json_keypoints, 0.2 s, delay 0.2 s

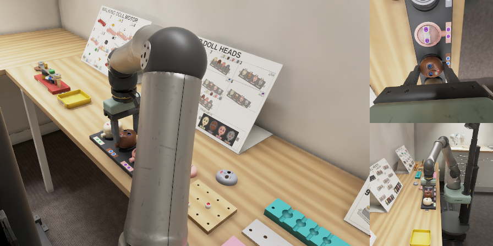R 302 446 61, 0 0 -100, -100 1 0, 59. Base. Camera -97 -204 558, 60 61 -52, 73 -68 5
{"arm": {"points": [301.9, 446.3, 180.6, 341.4, 446.0, 60.7, 262.8, 446.8, 60.6]}, "base": [0.0, 0.0, 0.000]}

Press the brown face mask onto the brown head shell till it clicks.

{"arm": {"points": [301.9, 446.3, 173.6, 336.4, 446.1, 53.6, 267.8, 446.8, 53.5]}}
